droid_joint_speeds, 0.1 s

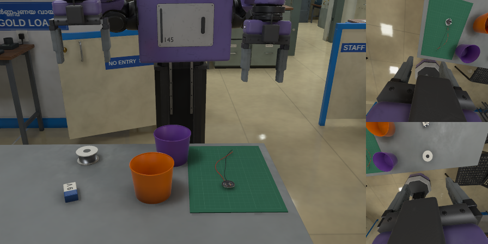R joints 151 8 3 78 17 -88 27, 564 -279 247, 0 0 -100, 0 -100 0, 94. L joints 140 -5 13 68 18 -77 31, 620 125 206, 12 -4 -99, -8 -100 3, 69. Torso joints 648. Camera 1354 -125 428, -91 8 -41, 9 100 0

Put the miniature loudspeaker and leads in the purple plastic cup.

[0.00, 0.05, -0.03, -0.01, -0.02, 0.00, -0.04, 0.00, -0.52, -0.19, -0.01, -0.39, -0.25, 0.72, -0.36, 0.35, 0.000]
